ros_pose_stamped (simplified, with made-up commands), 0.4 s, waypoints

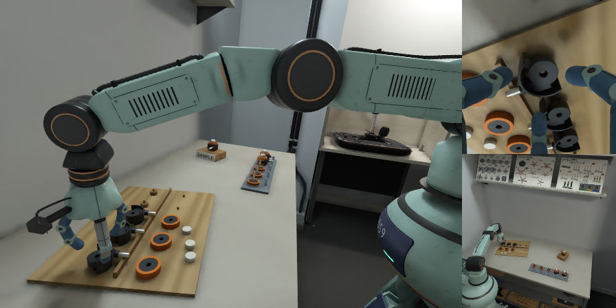R 670 218 68, 7 -12 -99, 81 -57 13, 60, tips 0 -38 147, 33 19 147, -33 19 146. Base. Camera 341 527 391, 23 -93 -29, -96 -26 9
pose: {position: {x: 0.6701, y: 0.2182, z: 0.0680}, orientation: {x: 0.886, y: 0.459, z: 0.005, w: 0.069}}
gripper: {position: 0.0598}
thumb: {thumb_x: 0.0000, thumb_y: -0.0378, thumb_z: 0.1467}
index: {index_x: 0.0332, index_y: 0.0189, index_z: 0.1467}
middle: {middle_x: -0.0326, middle_y: 0.0190, middle_z: 0.1462}
base: {forward: 0.0000, left: 0.0000, turn_left: 0.000}

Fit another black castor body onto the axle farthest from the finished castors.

pose: {position: {x: 0.6704, y: 0.2188, z: 0.0383}, orientation: {x: 0.886, y: 0.459, z: 0.006, w: 0.069}}
gripper: {position: 0.0603}
thumb: {thumb_x: 0.0000, thumb_y: -0.0381, thumb_z: 0.1467}
index: {index_x: 0.0330, index_y: 0.0190, index_z: 0.1466}
middle: {middle_x: -0.0328, middle_y: 0.0192, middle_z: 0.1463}
